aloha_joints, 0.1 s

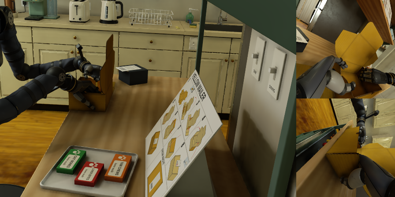R joints 36 34 -50 113 43 -52 -43, 537 -44 886, 65 3 -76, 2 100 5, 14, tips 15 32 125, 21 61 125, 4 60 126, -12 58 122, -27 59 109. L joints 2 26 4 103 97 -55 11, 504 168 933, -1 -97 -23, -99 3 -11, 52, tips 25 -16 124, 24 -82 125, 10 -85 125, -10 -41 65, -21 -40 58. Torso joints 678. Base. Camera 752 -1356 1425, 1 94 -35, 100 1 5
[0.041, 0.450, 0.063, 1.803, 1.687, -0.960, 0.200, 0.55, 0.025, -0.016, 0.124, 0.024, -0.082, 0.125, 0.010, -0.085, 0.125, -0.010, -0.041, 0.065, -0.021, -0.040, 0.058, 0.633, 0.601, -0.878, 1.979, 0.750, -0.913, -0.747, 0.14, 0.015, 0.032, 0.125, 0.021, 0.061, 0.125, 0.004, 0.060, 0.126, -0.012, 0.058, 0.122, -0.027, 0.059, 0.109, 0.678, 0.000, 0.000, 0.000]

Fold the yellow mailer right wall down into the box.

[0.038, 0.444, 0.058, 1.783, 1.685, -0.965, 0.189, 0.58, 0.015, -0.011, 0.124, 0.024, -0.082, 0.125, 0.007, -0.082, 0.125, -0.010, -0.041, 0.065, -0.022, -0.040, 0.058, 0.630, 0.598, -0.881, 1.970, 0.746, -0.906, -0.753, 0.00, 0.020, 0.071, 0.105, 0.020, 0.041, 0.117, 0.005, 0.051, 0.121, -0.012, 0.052, 0.119, -0.027, 0.058, 0.109, 0.677, 0.000, 0.000, 0.000]
